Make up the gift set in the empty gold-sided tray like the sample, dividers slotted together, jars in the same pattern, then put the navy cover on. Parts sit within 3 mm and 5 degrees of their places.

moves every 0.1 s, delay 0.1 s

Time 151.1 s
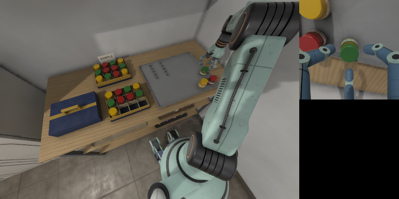C561 R609629390499600499490501599058t500464647i532519647m468519647e573536318

hold
hold
hold
R499511501500500499500t500505500i496497500m504497500
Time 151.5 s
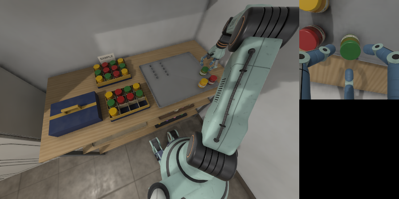C561 R611630391499600500490500599058t500464647i532519647m468519647e574538319

R499520501
R499519501t500505500i496497500m504497500
R500512500t500505500i496497500m505498500
R500506499t500505500i496498500m505498500
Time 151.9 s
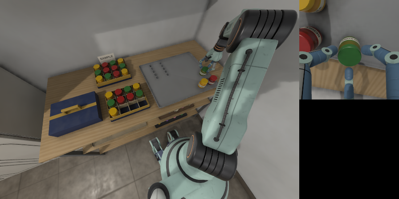C561 R610636392500600500490500599049t500468647i529516647m471516647e574540321

Rt500505500i496498500m505498500
Rt500502500i499500500m500499500
Rt500505498i493496497m507496497
Rt500511496i485492494m515492494
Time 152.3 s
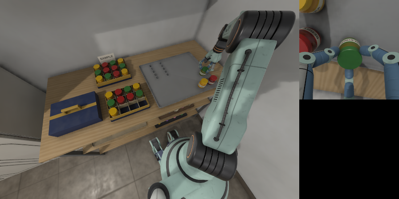C561 R610638391500600500490500599043t500472647i526515647m474515647e574540321

Rt500516494i480488491m520489491
Rt500515494i481489491
R500497500
R500485501
R499471500
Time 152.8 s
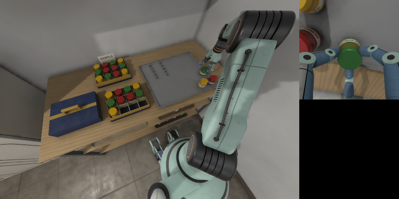C561 R610637391500600500490500599040t500474646i525514646m475514646e574540321

R496459497
R490455494
R476467487
R462482480500500500500
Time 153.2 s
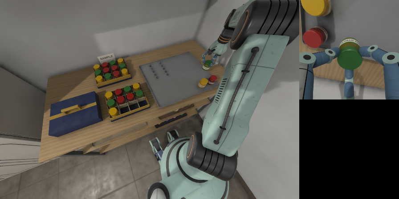C561 R607620390501600500490500599040t500474646i525514646m475514646e571534316

R454492475
R452496474
R453499474
R454500475
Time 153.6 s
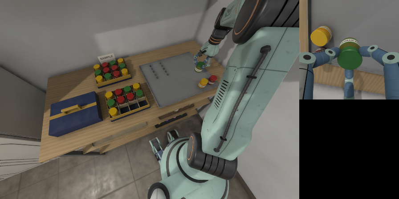C561 R590617381501600500490500599040t500474646i525514646m475514646e560522306

R453500474
R454499474
R453499474
R453499474
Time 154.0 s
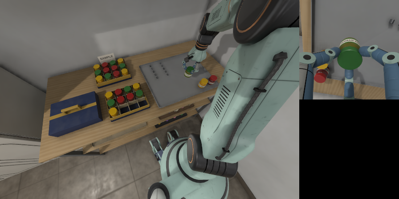C561 R567618368501600500490500599040t500474646i525514646m475514646e552515295

R453499474
R454499475
R454499475
R454500475
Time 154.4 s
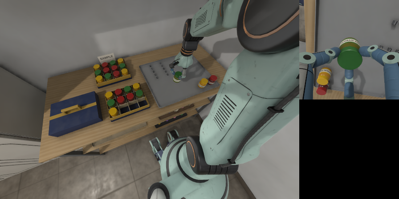C561 R546617357501600500490500599040t500474646i525514646m475514646e546510284

R453500474
R453499474
R454499475
R454499475
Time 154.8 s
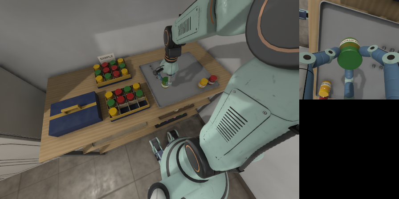C561 R526617346501600500490500599039t500474646i525514646m475514646e543508276

R453500475
R453500475
R454500475
R453499475
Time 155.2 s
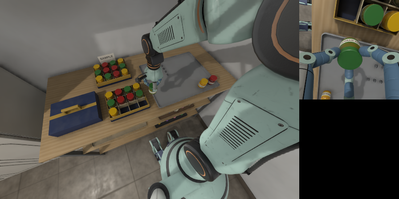C561 R506617335501600500490500599039t500474646i525514646m475514646e542507273

R452499475
R453500475
R453500475i481490492m520490491
R453500475
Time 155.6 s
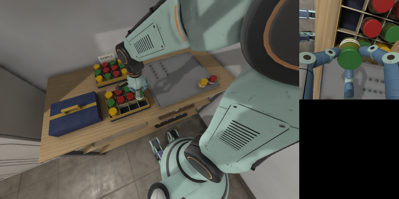C561 R485617324501600500490500599039t500474646i525514646m475514646e538508274

R456500477
R460502479
R468507484
R478511489
